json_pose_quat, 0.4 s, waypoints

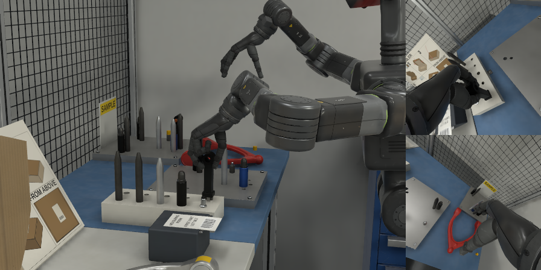R 453 -274 315, 0 0 -100, 100 -1 0, 96, tips 15 -12 123, 21 106 124, 4 106 125, -13 107 122, -28 104 102. L 463 188 148, 0 0 -100, -100 1 0, 14, tips 15 -30 124, 24 -59 126, 6 -60 125, -10 -41 61, -21 -40 55. Base. Camera 157 1599 562, 21 -95 -23, -98 -22 0
{"right": {"position": [0.453, -0.274, 0.315], "rotation": [0.002, -0.710, -0.704, -0.001], "gripper": 0.096, "thumb": [0.015, -0.012, 0.123], "index": [0.021, 0.106, 0.124], "middle": [0.004, 0.106, 0.125], "ring": [-0.013, 0.107, 0.122], "little": [-0.028, 0.104, 0.102]}, "left": {"position": [0.463, 0.188, 0.148], "rotation": [0.002, 0.705, -0.709, 0.001], "gripper": 0.014, "thumb": [0.015, -0.030, 0.124], "index": [0.024, -0.059, 0.126], "middle": [0.006, -0.060, 0.125], "ring": [-0.010, -0.041, 0.061], "little": [-0.021, -0.040, 0.055]}, "base": [0.000, 0.000, 0.000]}

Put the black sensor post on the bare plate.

{"right": {"rotation": [0.001, -0.707, -0.707, 0.000]}, "left": {"position": [0.452, 0.145, 0.218], "rotation": [0.001, 0.707, -0.708, 0.001], "gripper": 0.000, "thumb": [0.018, -0.055, 0.115], "index": [0.021, -0.044, 0.121], "middle": [0.005, -0.048, 0.120], "ring": [-0.010, -0.041, 0.058], "little": [-0.021, -0.040, 0.053]}}
